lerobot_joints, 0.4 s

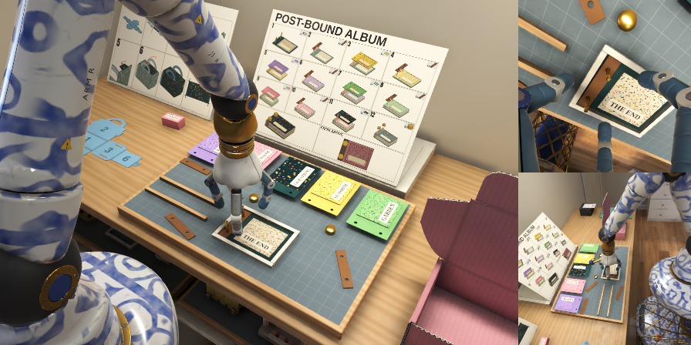R joints -6 26 -7 123 6 31 83, 440 1 67, 1 0 -100, 3 -100 0, 78, tips 0 -46 146, 43 25 147, -40 23 147. Torso joints 530. Base. Camera -47 -367 658, 65 43 -63, 55 -83 0
{"j1.pos": -6.3, "j2.pos": 26.2, "j3.pos": -7.2, "j4.pos": 123.1, "j5.pos": 6.3, "j6.pos": 30.6, "j7.pos": 83.0, "grip.pos": 55, "thumb_x.pos": 0.0, "thumb_y.pos": -46.3, "thumb_z.pos": 146.4, "index_x.pos": 42.7, "index_y.pos": 24.5, "index_z.pos": 146.8, "middle_x.pos": -39.9, "middle_y.pos": 23.1, "middle_z.pos": 146.6, "t1.pos": 530.4, "forward.pos": 0.0, "left.pos": 0.0, "turn_left.pos": 0.0}

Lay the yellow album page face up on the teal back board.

{"j1.pos": 0.0, "j2.pos": 26.1, "j3.pos": -3.3, "j4.pos": 114.4, "j5.pos": 2.1, "j6.pos": 39.0, "j7.pos": 63.2, "grip.pos": 54, "thumb_x.pos": 0.0, "thumb_y.pos": -46.1, "thumb_z.pos": 146.4, "index_x.pos": 40.4, "index_y.pos": 23.4, "index_z.pos": 146.9, "middle_x.pos": -40.3, "middle_y.pos": 22.8, "middle_z.pos": 147.0, "t1.pos": 530.4, "forward.pos": -0.1, "left.pos": 0.0, "turn_left.pos": 0.0}
